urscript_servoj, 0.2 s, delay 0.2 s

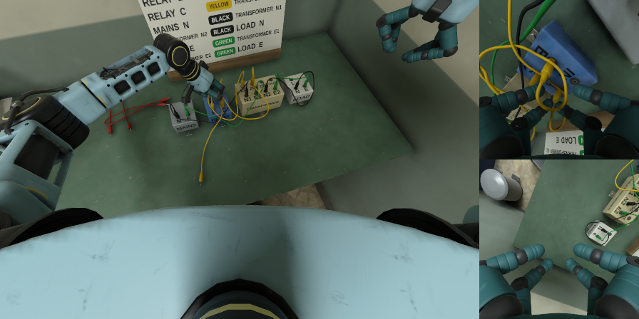R joints 88 63 -63 98 93 -115 -12, 459 -333 324, 0 0 -100, 68 73 0, 33, tips 19 -24 109, 19 24 109, -19 17 131, -19 -17 131. L joints 63 33 -73 79 75 -64 -79, 575 91 76, 20 -36 -91, 53 82 -21, 32, tips 19 24 109, 19 -24 109, -19 -16 131, -19 1 124. Torso joints 767. Base. Head 0 68. Camera 108 -1 592, 38 0 -92, 0 -100 0
servoj([1.5442, 1.0954, -1.1040, 1.7049, 1.6192, -2.0123, -0.2048]) # right
rq_move(181) # right
set_thumb([0.019, -0.024, 0.109]) # right
set_index([0.019, 0.024, 0.109]) # right
set_middle([-0.019, 0.017, 0.131]) # right
set_ring([-0.019, -0.017, 0.131]) # right
servoj([1.1016, 0.5673, -1.2755, 1.3791, 1.3152, -1.1217, -1.3762]) # left
rq_move(182) # left
set_thumb([0.019, 0.024, 0.109]) # left
set_index([0.019, -0.024, 0.109]) # left
set_middle([-0.019, -0.016, 0.131]) # left
set_ring([-0.019, 0.001, 0.124]) # left
set_torso([0.767])
set_base([0.000, 0.000, 0.0000])
set_head([0.0013, 1.1802])

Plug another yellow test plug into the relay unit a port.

servoj([1.5454, 1.0947, -1.1036, 1.7040, 1.6196, -2.0137, -0.2048]) # right
servoj([1.1071, 0.5540, -1.2816, 1.3646, 1.3148, -1.1392, -1.3747]) # left
set_middle([-0.019, 0.002, 0.124]) # left
set_ring([-0.019, -0.011, 0.118]) # left
set_base([0.000, 0.000, 0.0006])
set_head([-0.0001, 1.1802])
